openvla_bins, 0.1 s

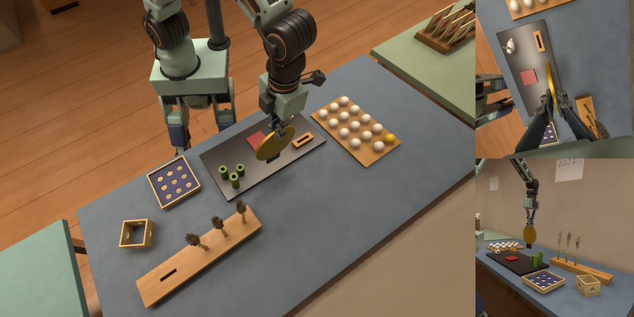R 106 -69 629, 7 47 88, 53 73 -43, 7. Base. Camera 772, -8 -47 -88

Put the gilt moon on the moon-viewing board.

142 116 132 128 128 128 0 128 128 128
